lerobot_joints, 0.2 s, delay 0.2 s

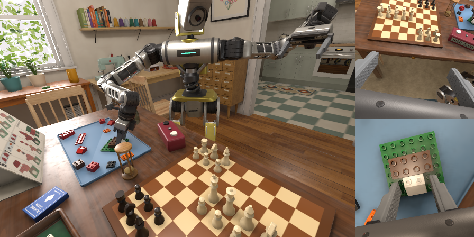R joints 57 41 -71 99 -131 106 134, 446 -262 37, 5 -39 -92, -99 -13 0, 46. L joints 102 126 -71 115 -46 80 -45, 266 434 352, 62 -50 -61, -65 -76 -4, 110. Torso joints 360. Base. Camera 986 155 428, -87 -23 -43, -23 97 -6
{"right_j1.pos": 56.8, "right_j2.pos": 41.2, "right_j3.pos": -71.3, "right_j4.pos": 99.2, "right_j5.pos": -131.0, "right_j6.pos": 106.2, "right_j7.pos": 134.2, "right_grip.pos": 42, "left_j1.pos": 101.5, "left_j2.pos": 125.8, "left_j3.pos": -70.7, "left_j4.pos": 115.4, "left_j5.pos": -46.4, "left_j6.pos": 80.4, "left_j7.pos": -45.1, "left_grip.pos": 100, "t1.pos": 360.3, "forward.pos": 0.0, "left.pos": 0.0, "turn_left.pos": 0.0}

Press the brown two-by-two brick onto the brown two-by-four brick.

{"right_j1.pos": 64.7, "right_j2.pos": 44.4, "right_j3.pos": -75.3, "right_j4.pos": 98.7, "right_j5.pos": -127.9, "right_j6.pos": 102.1, "right_j7.pos": 121.4, "right_grip.pos": 42, "left_j1.pos": 101.6, "left_j2.pos": 125.8, "left_j3.pos": -70.7, "left_j4.pos": 115.4, "left_j5.pos": -46.4, "left_j6.pos": 80.4, "left_j7.pos": -45.1, "left_grip.pos": 100, "t1.pos": 360.2, "forward.pos": -0.3, "left.pos": 0.0, "turn_left.pos": 0.0}
